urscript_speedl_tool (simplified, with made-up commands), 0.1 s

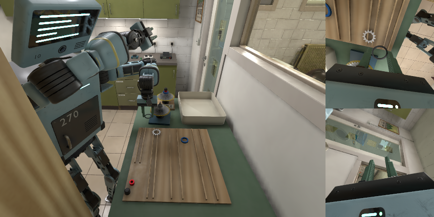R -50 110 843, 44 -2 90, -49 -84 22, 29. L -81 535 737, 0 100 0, -100 0 2, 42. Base. Camera 688, 1 55 83, 100 -1 0

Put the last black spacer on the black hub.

right: speedl(in_tool([0.000, 0.000, 0.000, 0.00, 0.00, 0.00]), a=5)
right: rq_move(187)
left: speedl(in_tool([-0.233, -0.066, -0.071, 0.00, 0.00, 0.00]), a=5)
left: rq_move(177)
set_base([0.000, 0.000, 0.00])
